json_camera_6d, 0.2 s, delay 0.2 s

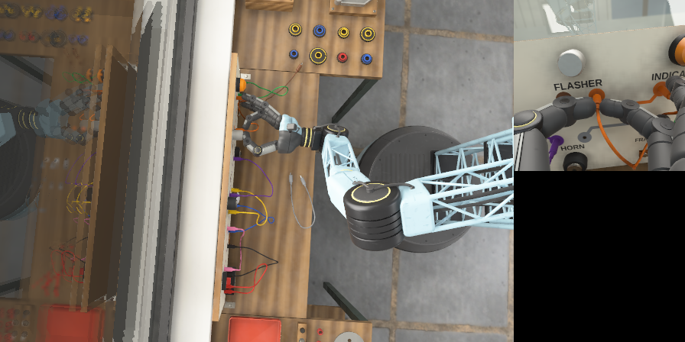R -40 -127 1313, -99 -12 -2, 11 -97 23, 3, tips 0 -16 159, 30 95 176, 0 10 162, -30 95 176. Base. Camera 1467, 1 -9 -100
{"arm": {"position": [-0.040, -0.127, 1.313], "rotation": [0.051, -0.224, -0.973, 0.114, -0.967, 0.229], "gripper": 0.003, "thumb": [0.000, -0.016, 0.159], "index": [0.030, 0.095, 0.176], "middle": [0.000, 0.010, 0.162], "ring": [-0.030, 0.095, 0.176]}, "base": [0.000, 0.000, 0.000]}

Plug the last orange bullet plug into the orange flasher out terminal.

{"arm": {"position": [-0.050, -0.129, 1.314], "rotation": [0.051, -0.227, -0.973, 0.114, -0.966, 0.231], "gripper": 0.000, "thumb": [0.000, 0.005, 0.145], "index": [0.030, 0.094, 0.176], "middle": [0.000, -0.022, 0.138], "ring": [-0.030, 0.094, 0.176]}, "base": [0.000, 0.000, 0.000]}
